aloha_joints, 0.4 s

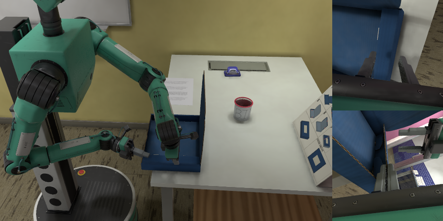R joints -30 1 -31 115 -99 -47 12, 403 -134 55, 94 -33 -9, 0 -26 97, 2. L joints 63 -17 -81 63 46 -110 73, 536 -172 97, 14 34 -93, -1 -94 -35, 46. Torso joints 628. Base. Camera 590 -1125 1030, -8 80 -59, 100 8 -2
[1.093, -0.295, -1.416, 1.099, 0.805, -1.915, 1.267, 0.42, -0.530, 0.012, -0.541, 2.010, -1.734, -0.824, 0.207, 0.02, 0.628, 0.000, 0.000, 0.000]

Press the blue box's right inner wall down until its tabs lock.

[1.114, -0.325, -1.486, 1.022, 0.857, -1.865, 1.279, 0.42, -0.530, 0.011, -0.540, 2.010, -1.733, -0.824, 0.201, 0.00, 0.626, 0.000, 0.000, 0.000]
